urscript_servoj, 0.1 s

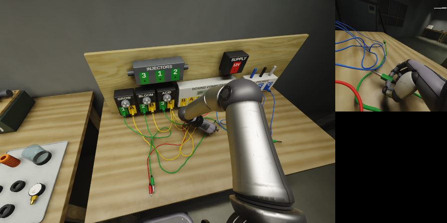R joints 113 18 15 87 103 76 28, 485 -331 21, 35 -51 -79, -82 -57 0, 4, tips 14 26 90, 16 47 92, 5 38 53, -9 36 47. Torso joints 712. Base. Head -12 48. Camera 129 -18 603, 65 -14 -74, -21 -98 0
servoj([1.9751, 0.3062, 0.2637, 1.5212, 1.7901, 1.3274, 0.4814])
rq_move(244)
set_thumb([0.014, 0.026, 0.090])
set_index([0.016, 0.047, 0.092])
set_middle([0.005, 0.038, 0.053])
set_ring([-0.009, 0.036, 0.047])
set_torso([0.712])
set_base([0.000, 0.000, 0.0000])
set_head([-0.2086, 0.8361])

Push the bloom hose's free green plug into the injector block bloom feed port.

servoj([2.0826, 0.3024, 0.2528, 1.5973, 1.7892, 1.3729, 0.4995])
rq_move(255)
set_thumb([0.017, 0.045, 0.079])
set_index([0.019, 0.029, 0.079])
set_base([0.000, 0.000, 0.0001])
